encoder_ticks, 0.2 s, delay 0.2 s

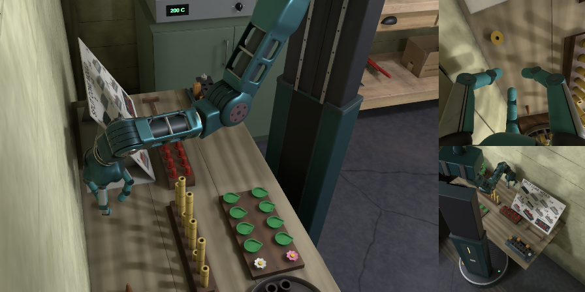R joints 11 23 76 -35 -79 -117, 528 -151 914, -1 0 -100, -28 96 0, 41, tips 0 -29 152, 25 14 153, -25 14 153. Torso joints 811. Base. Camera 910 544 1741, -57 -51 -64, -70 71 6
2177,2307,2908,1646,1145,717,41,0,-29,152,25,14,153,-25,14,153,811,0,0,2048

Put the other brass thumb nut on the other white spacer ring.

2178,2306,2822,1634,1219,772,41,0,-29,152,25,14,153,-25,15,153,811,0,0,2048
